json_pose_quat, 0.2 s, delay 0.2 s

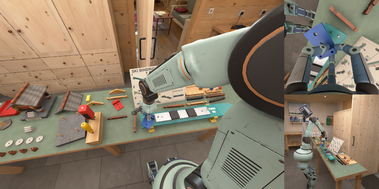R 317 125 128, -2 1 -100, 100 -4 -2, 17, tips 0 -15 146, 14 8 145, -17 10 145. Base. Head -9 52. Camera 47 198 678, 61 -9 -78, -15 -99 0
{"arm": {"position": [0.317, 0.125, 0.128], "rotation": [0.011, -0.719, -0.694, 0.006], "gripper": 0.017, "thumb": [0.000, -0.015, 0.146], "index": [0.014, 0.008, 0.145], "middle": [-0.017, 0.010, 0.145]}, "base": [0.000, 0.000, 0.000], "head": [-0.150, 0.901]}

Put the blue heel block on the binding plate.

{"arm": {"position": [0.321, 0.086, 0.133], "rotation": [0.007, -0.816, -0.578, 0.009], "gripper": 0.003, "thumb": [0.000, 0.005, 0.135], "index": [-0.005, -0.002, 0.134], "middle": [0.006, -0.007, 0.128]}}
